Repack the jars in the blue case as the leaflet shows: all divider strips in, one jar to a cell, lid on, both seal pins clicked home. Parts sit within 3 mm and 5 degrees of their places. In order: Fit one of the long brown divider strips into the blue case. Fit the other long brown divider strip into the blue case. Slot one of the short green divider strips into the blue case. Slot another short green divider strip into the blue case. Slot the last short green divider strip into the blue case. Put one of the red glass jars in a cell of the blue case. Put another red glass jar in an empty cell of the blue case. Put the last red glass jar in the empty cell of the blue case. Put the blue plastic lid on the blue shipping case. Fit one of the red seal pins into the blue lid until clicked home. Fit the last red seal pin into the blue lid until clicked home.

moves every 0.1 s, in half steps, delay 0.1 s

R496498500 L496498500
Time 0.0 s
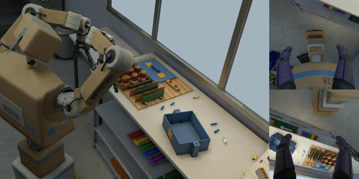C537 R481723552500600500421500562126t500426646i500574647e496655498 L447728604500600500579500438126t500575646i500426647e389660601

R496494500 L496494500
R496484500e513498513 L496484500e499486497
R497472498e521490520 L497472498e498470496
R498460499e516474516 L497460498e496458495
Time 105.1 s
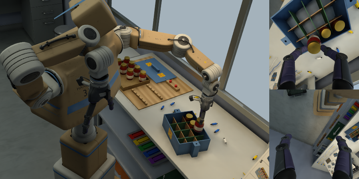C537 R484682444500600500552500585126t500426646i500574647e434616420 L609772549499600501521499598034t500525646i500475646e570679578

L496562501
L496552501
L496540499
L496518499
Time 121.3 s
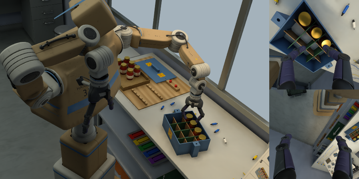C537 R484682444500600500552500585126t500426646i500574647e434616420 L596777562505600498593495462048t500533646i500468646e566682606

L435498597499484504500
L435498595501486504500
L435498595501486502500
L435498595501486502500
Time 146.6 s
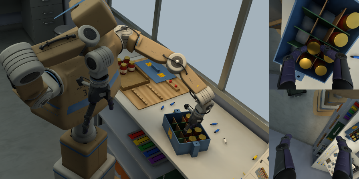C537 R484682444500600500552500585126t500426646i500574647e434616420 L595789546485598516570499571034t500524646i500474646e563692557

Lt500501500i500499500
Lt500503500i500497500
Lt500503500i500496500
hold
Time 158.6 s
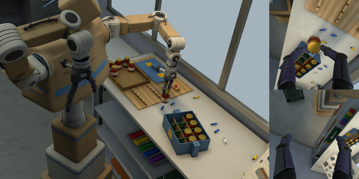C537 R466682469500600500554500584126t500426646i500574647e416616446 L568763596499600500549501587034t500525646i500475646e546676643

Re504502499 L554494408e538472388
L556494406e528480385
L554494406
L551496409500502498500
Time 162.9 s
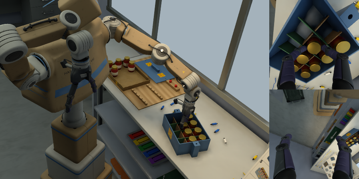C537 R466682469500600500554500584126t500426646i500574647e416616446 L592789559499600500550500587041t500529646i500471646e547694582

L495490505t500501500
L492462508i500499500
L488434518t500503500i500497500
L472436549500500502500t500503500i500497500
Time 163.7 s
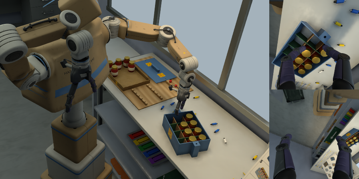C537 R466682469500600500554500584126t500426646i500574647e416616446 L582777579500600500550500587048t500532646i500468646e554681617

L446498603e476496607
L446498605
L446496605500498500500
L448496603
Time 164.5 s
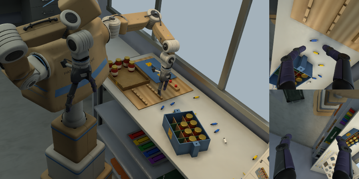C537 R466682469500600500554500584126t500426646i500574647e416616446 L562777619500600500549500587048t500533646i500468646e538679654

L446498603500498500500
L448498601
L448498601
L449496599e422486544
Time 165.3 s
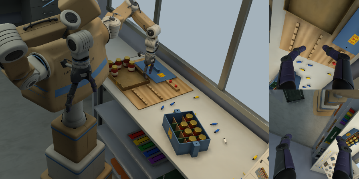C537 R466682469500600500554500584126t500426646i500574647e416616446 L541777662499600499548501588048t500533646i500468646e505673677

L448498601
L450496602
L448496603e462490506
L448496603500498498500e464498504
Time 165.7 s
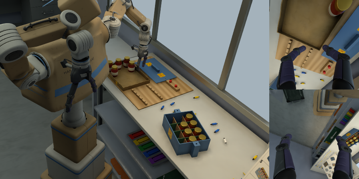C537 R466682469500600500554500584126t500426646i500574647e416616445 L529777687499600500547501588048t500533646i500468646e491668680

L448498601
L449496599
L455496590e493512503
L467496566
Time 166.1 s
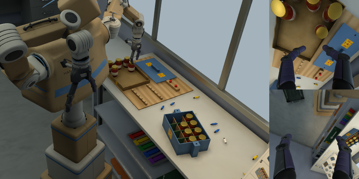C537 R466682469500600500554500584126t500426646i500574647e416616446 L519777707500600499547501588048t500533646i500468646e488669680

L476498544
L487498522
L494496507
hold
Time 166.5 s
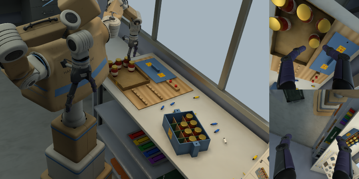C537 R466682469500600500554500584126t500426646i500574647e416616445 L516777713500600500547500588048t500533646i500468646e488671680

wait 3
L498498498
L499498496
hold
L498496498
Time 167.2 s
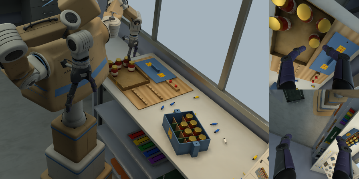C537 R466682469500600500554500584126t500426646i500574647e416616445 L517778713500600500547500588048t500533646i500468646e488671680

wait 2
L498518500
L500538500500498500500
L502544500
L500536500
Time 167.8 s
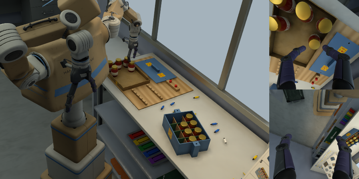C537 R466682469500600500554500584126t500426646i500574647e416616445 L517783713500600500546500589048t500533646i500468646e491676680

L498520500
hold
hold
Lt500495500i500505500
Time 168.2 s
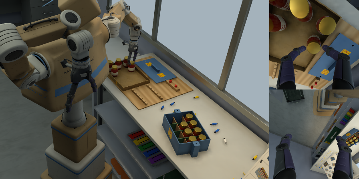C537 R466682469500600500554500584126t500426646i500574647e416616445 L517787713500600500546500589048t500533646i500468646e492678680

hold
Lt500495500
Lt500495500i500505500
Lt500495500i500505500
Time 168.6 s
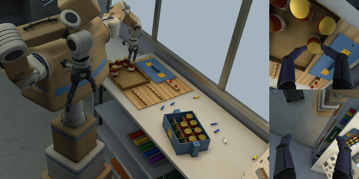C537 R466682469500600500554500584126t500426646i500574647e416616445 L517787713500600500546500589038t500527646i500472647e492678680

Lt500498500i500499500
Lt500495499i500509498
Lt500489496i500518494
Lt500484494i500526491
hold
Lt500483494i500525491
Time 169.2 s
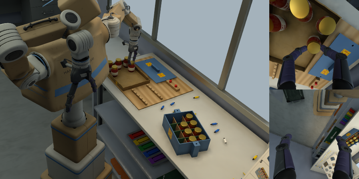C537 R466682469500600500554500584126t500426646i500574647e416616445 L517787713500600500546500589034t500525646i500474646e492678680

hold
Lt500484495
L498490498
L497462497
L497430497
L500404490
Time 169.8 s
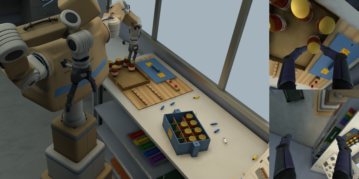C537 R466682469500600500554500584126t500426646i500574647e416616445 L517782713500600500546500589034t500525646i500474646e489672680

L509396477
L524418450498504500500e479448495
L536446422498508500500
L546472406498508500500
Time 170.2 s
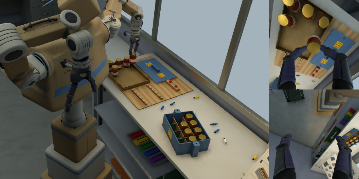C537 R465682469500600500554500584126t500426646i500574647e416616445 L520765706500600501548500588034t500525646i500474646e484660679

L547488400498506500500
L550496397498508500500
L548496398498508500500
L548498396498508502500
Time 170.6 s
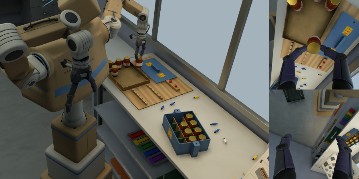C537 R466682469500600500554500584126t500426646i500574647e416616446 L529763688500600501552499586034t500525646i500474646e487659679

L547498400500506502500e554522496
L547496400500506500500e555524494
L548496398498508500500e562526489
L545496400498508500500e569528483
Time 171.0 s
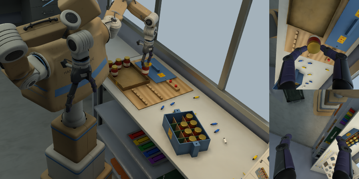C537 R466682469500600500554500584126t500426646i500574647e416616446 L540763667500600501556500583034t500525646i500474646e497663678

L548496398498508500500
L547496402500506500500
L548496398500506500500
L547496400500508500500
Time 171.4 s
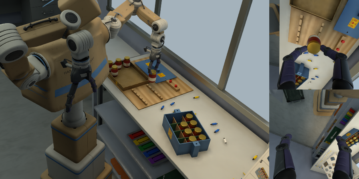C537 R466682469500600500554500584126t500426646i500574647e416616446 L552763644500600500561500579034t500525646i500474646e517671672

L548496398498508500500
L545496400498508500500
L547496400500508498500
L548496398500506498500e578524417
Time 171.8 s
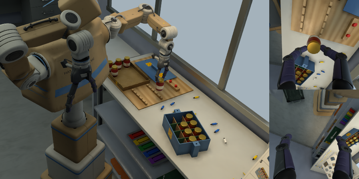C537 R466682469500600500554500584126t500426646i500574647e416616446 L563763623499600500565501576034t500525646i500474646e533678659

L546496398500506500500e569508415
L545496400500508500500e564496408
L545496400500508498500e559484401
L547496400500508498500e548476398
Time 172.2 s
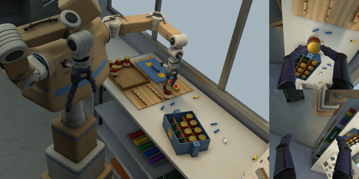C537 R466682469500600500554500584126t500426646i500574647e416616445 L572763605499600500568501573034t500525646i500474646e544679645

L547494400498508498500e545472391
L544494405500506498500e532472388
L543494409500506498500e526478387
L532496431e513488409
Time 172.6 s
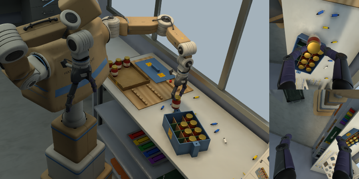C537 R466682469500600500554500584126t500426646i500574647e416616446 L582763584499600500572501569034t500525646i500474646e553673623

L521494453498504498500e507496440
L507494479
hold
hold
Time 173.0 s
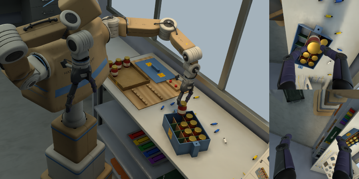C537 R466682469500600500554500584126t500426646i500574647e416616445 L588763573499600500574500567034t500525646i500474646e555672610

hold
hold
hold
L496496501
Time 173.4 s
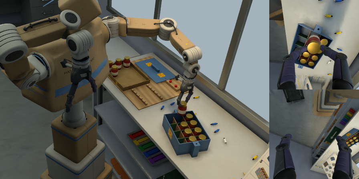C537 R466682469500600500554500584126t500426646i500574647e416616445 L588763573500600500574500567034t500525646i500474646e555672610

hold
hold
hold
L496526501
L496554501500498500500
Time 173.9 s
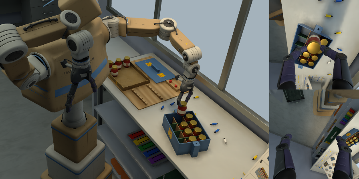C537 R466682469500600500554500584126t500426646i500574647e416616445 L588765573500600500574500567034t500525646i500474646e555673610

L496564501
L498558502
L498560502
L496562501
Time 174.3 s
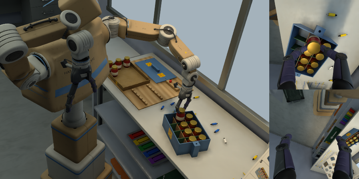C537 R466682469500600500554500584126t500426646i500574647e416616445 L588779574499600500573501568034t500525646i500474646e554682607

L496554501
L496540499
L498520500
hold
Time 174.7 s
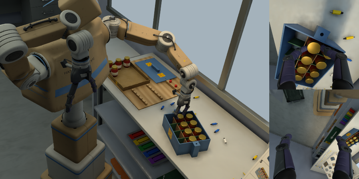C537 R466682469500600500554500584126t500426646i500574647e416616445 L588789574499600500573501568034t500525646i500474646e553688603

hold
hold
hold
L496498501
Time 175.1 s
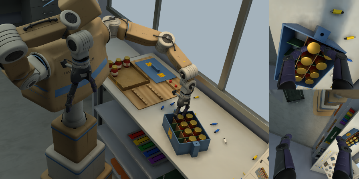C537 R466682469500600500554500584126t500426646i500574647e416616445 L588789574500600500573500568034t500525646i500474646e553688603

L496502501t500488496i500519494
L496502499t500496499i500507499
Lt500501500i500499500
Lt500503500i500497500
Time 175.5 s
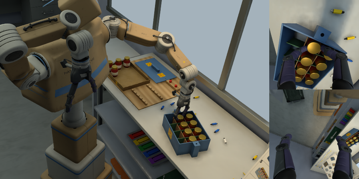C537 R466682469500600500554500584126t500426646i500574647e416616445 L588789574500600500573500568035t500526646i500474646e553688603

Lt500503500i500497500
hold
L496492501
L495460505t500502500
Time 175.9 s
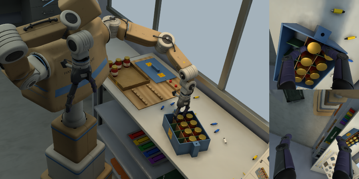C537 R466682469500600500554500584126t500426646i500574647e416616445 L588789573500600500573500568041t500529646i500471646e553689603

L491432514t500504500i500497500
L473434547502504502500
L455456580503508503500i500497500
L446478603503508503500
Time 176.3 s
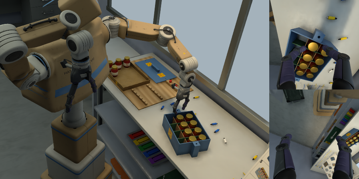C537 R466682469500600500554500584126t500426646i500574647e416616445 L583778582500600501575500566047t500532646i500469646e554680618

L445492606503508505500e480482596
L443498606505508505500
L444498602505510505500
L444496602503510505500
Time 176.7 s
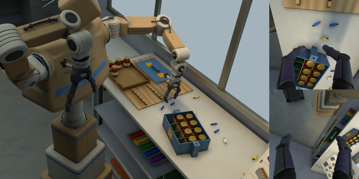C537 R466682469500600500554500584126t500426646i500574647e416616446 L572777604498600504579500561048t500533646i500468646e548678638

L444496602503508505500
L444498604505508503500
L444498602505508503500
L444498604503508503500
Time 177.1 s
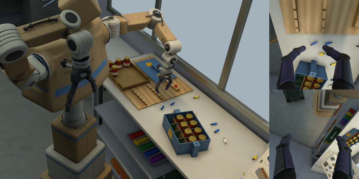C537 R466682469500600500554500584126t500426646i500574647e416616446 L561777625496600506583500556048t500533646i500468646e537677656

L444498602503508503500
L444498602503508503500
L446496601506510501500
L444496600506510501500
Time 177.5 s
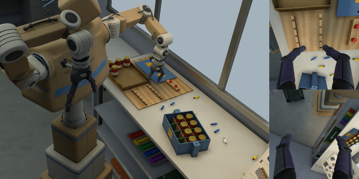C537 R466682469500600500554500584126t500426646i500574647e416616446 L551777644494600508586501552048t500533646i500468646e525677666

L444496602503508503500e417502543
L444498604503508503500
L444498602504508501500
L446496601506508501500
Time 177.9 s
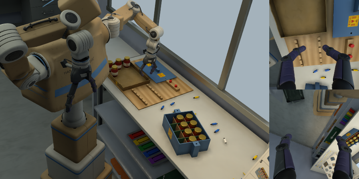C537 R466682469500600500554500584126t500426646i500574647e416616445 L540778666494599511589501546048t500533646i500468646e507677676

L446496603506508501500e435490516
L446498603506508501500e440490511
L444498602504508501500e449490509
L444496602506510501500e455488506
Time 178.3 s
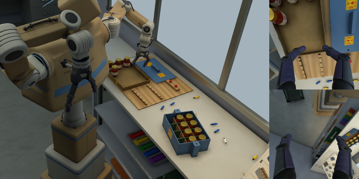C537 R466682469500600500554500584126t500426646i500574647e416616445 L527778690493599514592501540048t500533646i500468646e491674680

L446496601506510501500e464490504
L446498601506508501500e475492502
L447498599504508499500e479496501
L447496597504508499500e485502501
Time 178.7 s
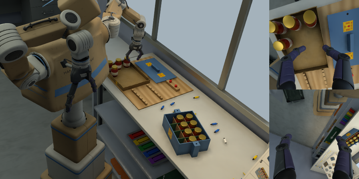C537 R466682469500600500554500584126t500426646i500574647e416616445 L516778711493598518594501534048t500533646i500468646e485672681

L451496591506508501500
L462496569504506501500
L476496544504504499500
L487496520
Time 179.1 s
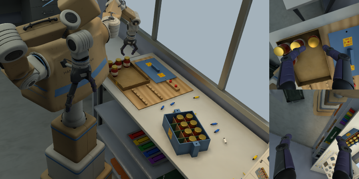C537 R466682469500600500554500584126t500426646i500574647e416616446 L509778726493598520595501530048t500533646i500468646e485673681

hold
hold
L498498498500500500500
hold
hold
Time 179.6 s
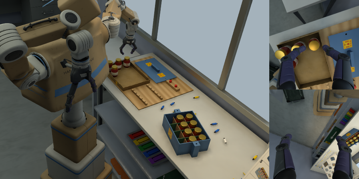C537 R466682469500600500554500584126t500426646i500574647e416616446 L508778727494598521595500530048t500533646i500468646e485673681

L498496500
hold
L498508498
L499528496
L499540496
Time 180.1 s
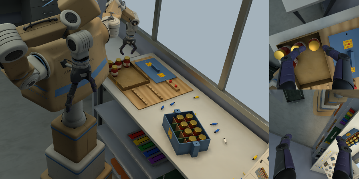C537 R466682469500600500554500584126t500426646i500574647e416616446 L508780727494598521595500530048t500533646i500468646e486675681

L498540498
L498528498
hold
hold
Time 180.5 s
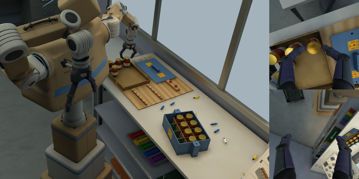C537 R466682469500600500554500584126t500426646i500574647e416616446 L508787727494598521595500530048t500533646i500468646e487680680

L496496499
Lt500495500i500505500
hold
hold
